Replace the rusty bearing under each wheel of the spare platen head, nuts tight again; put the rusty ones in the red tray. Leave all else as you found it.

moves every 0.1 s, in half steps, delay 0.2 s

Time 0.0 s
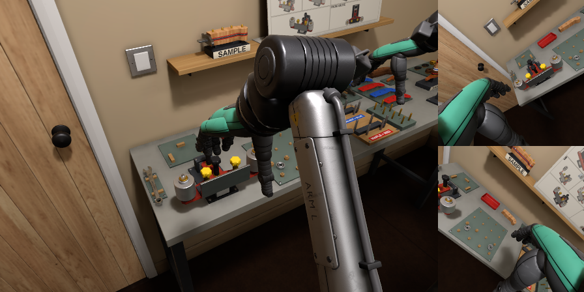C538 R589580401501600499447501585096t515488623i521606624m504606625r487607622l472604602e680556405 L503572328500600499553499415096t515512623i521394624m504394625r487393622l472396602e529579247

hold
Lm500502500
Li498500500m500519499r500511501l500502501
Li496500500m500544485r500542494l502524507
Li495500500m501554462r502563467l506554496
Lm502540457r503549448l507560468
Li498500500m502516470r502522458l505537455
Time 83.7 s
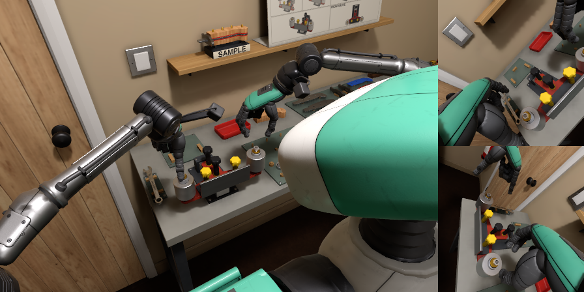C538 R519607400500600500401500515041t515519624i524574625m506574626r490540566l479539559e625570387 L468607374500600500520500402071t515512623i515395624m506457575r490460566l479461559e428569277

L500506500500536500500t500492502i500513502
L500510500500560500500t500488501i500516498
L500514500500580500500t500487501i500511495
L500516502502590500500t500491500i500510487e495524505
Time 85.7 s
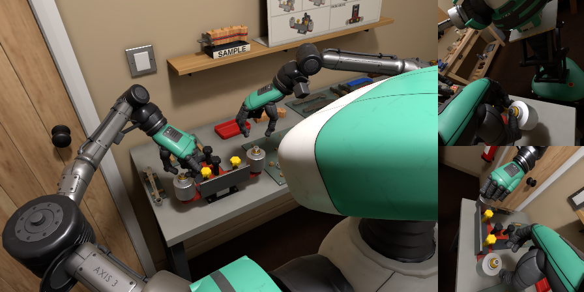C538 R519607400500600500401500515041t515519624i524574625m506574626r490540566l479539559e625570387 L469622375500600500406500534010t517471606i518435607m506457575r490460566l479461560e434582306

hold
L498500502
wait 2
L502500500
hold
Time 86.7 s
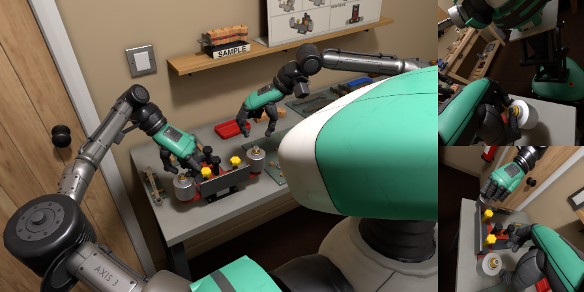C538 R519607400500600500401500515041t515519624i524574625m506574626r490540566l479539559e625570387 L468622376500600500405500532008t517470606i518436608m506457574r490460566l479461560e434582306

L500500500500492500500t500498500i500505500
L500500500500496500500t500498500i500502500
L500500500500490500500t500498501i500499500
L498500500500454500500t500497500
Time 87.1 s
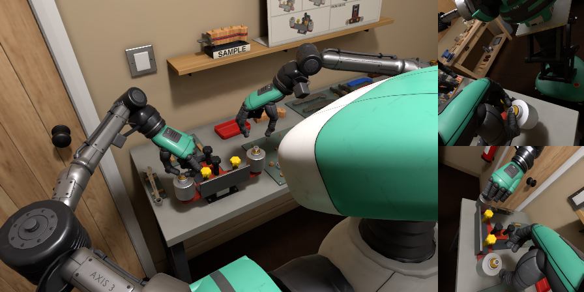C538 R519607400500600500401500515041t515519624i524574625m506574626r490540566l479539559e625570387 L469623376500600500403500523002t517466606i518441608m506457574r490460566l479461560e433583304

L496500499500416500500t501498499i501505498m500500499r500500499l500500499e470494423
L496500497500398498500t501499498m500500498r500500498l500500498
L499500496502396498500m500500497r500500497
L499500496500396500500t501498498l501500498e483488415
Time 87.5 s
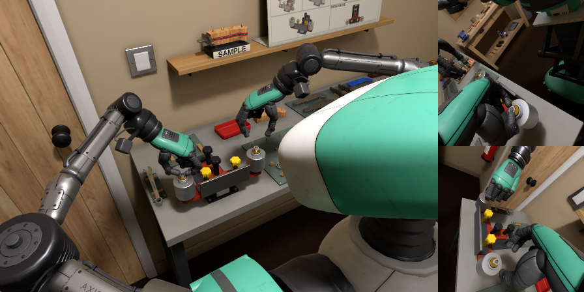C538 R519607400500600500401500515041t515519624i524574625m506574626r490540566l479539559e625570387 L468623376499600499400499490001t517464606i518440608m506457574r490460566l478461560e430582296

L499500496500396500500t501496498i501505497m500500497r500499498l501499498
L499500496500398498500i501506497r500499498
L501500496502402498500t501494498i501507497m500500498l500499498
L501500496500404500500i501508497m500499498r499500498e504476486
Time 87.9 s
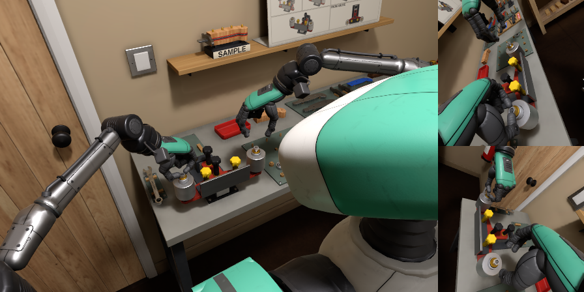C538 R519607400500600500401500515041t515519624i524574625m506574626r490540566l479539559e625570387 L468623376499600499443499418002t517466606i518441608m506457570r490459563l479460557e426579277

L503500496500404500500t501493497i501508496
L503500496500402500500
R500498500 L503500496500398500500t502492496i502509495m500500499r500499499l500500499e515462552
L502500498498394500500
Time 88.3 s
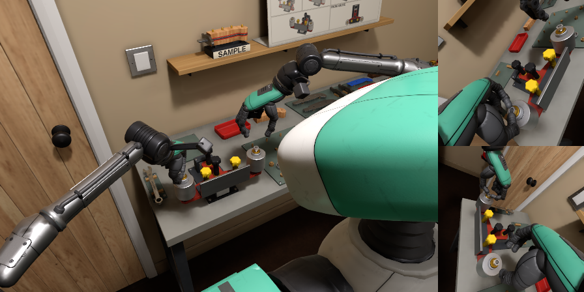C538 R519607400500600500401500515041t515519624i524574625m506574626r490540566l479539559e625570387 L467622375500600500510500401002t517466606i518441608m506456568r490459561l479459555e427574277

L504500499498394502500t502491496i502510495m500500499r500499499l500500499
L504500499500420502500t500496498i501504498e531466571
L504502501500462502500t499500500i499499500m500500501r500501501l500500501
L502502500498490502500t500502500i500498500m500500501r500501501
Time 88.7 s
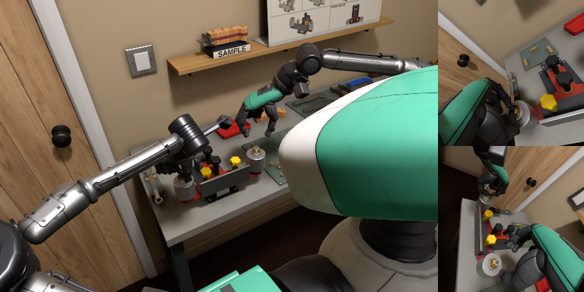C538 R519607400500600500401500515041t515519624i524574625m506574626r490540566l479539559e625570387 L468622374501600500570499429001t518465606i519442608m506456567r490458560l478459554e431568289

Lt500503500i499498500
Lt500503500i499497500
Lt500504501i499495500m500500502r500500501l501500501
Lr500500502l501501503
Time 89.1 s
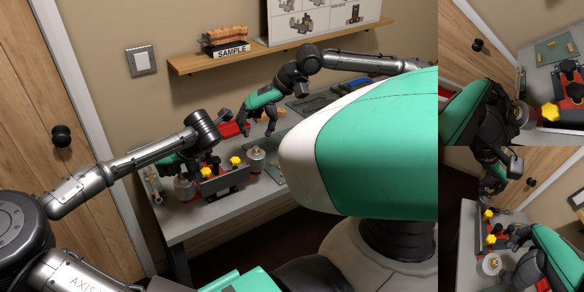C538 R519607400500600500401500515041t515519624i524574625m506574626r490540566l479539559e625570387 L468622374500600500581500441005t517468605i518440608m506456568r490459561l478459555e433566294

Lm500501505r500501503
L500498500500530500500r500501503l500501503
L498500502500576500500m500500503r500500502
L496500499500604500500r500500502e469538415
